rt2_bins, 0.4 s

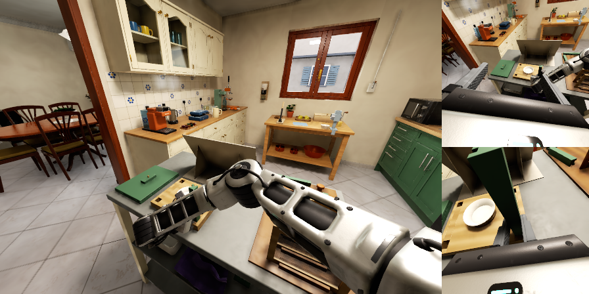R 550 -119 83, 52 -70 -50, -80 -60 0, 23. L 370 190 472, 81 -50 -30, -58 -75 -33, 110. Base. Head -24 24. Camera 124 -38 535, 83 -38 -40, -41 -91 0

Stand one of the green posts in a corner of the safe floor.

0 128 128 126 128 128 128 255 128 128 128 128 128 128 0 128 128 128 128 128
